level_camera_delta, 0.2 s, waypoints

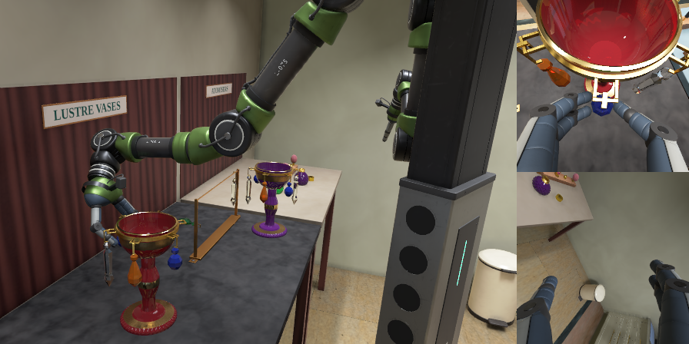R 552 221 1629, 21 50 84, 41 -83 39, 126, tips 0 -75 146, 12 74 147, -12 74 147. L -301 431 892, 46 84 -30, -56 1 -83, 30, tips 0 24 145, 12 -23 146, -12 -23 146. Base. Camera 1395, 2 27 96, 100 -6 0

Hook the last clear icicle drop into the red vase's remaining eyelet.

R500500500i500500500m500500500 L493488505500500500509t500505500i500496500m500495500 B500500500
